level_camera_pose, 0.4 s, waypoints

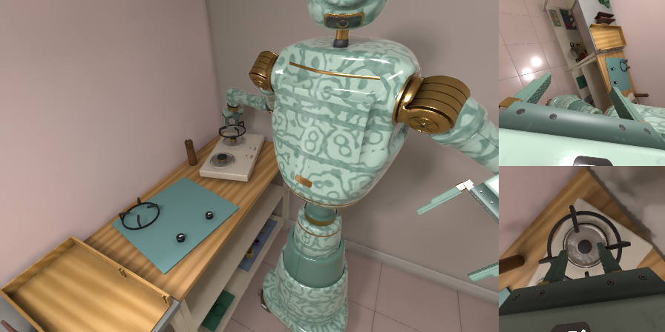R -143 674 1368, -18 94 29, 86 0 52, 55. L 323 378 281, -74 67 -1, -39 -41 82, 110. Base. Camera 842, -3 58 81, 100 6 0
R464668592482594529586500552055 L581595320426567499461459582110 B500500500

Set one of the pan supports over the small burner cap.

R465680593482594530585500552058
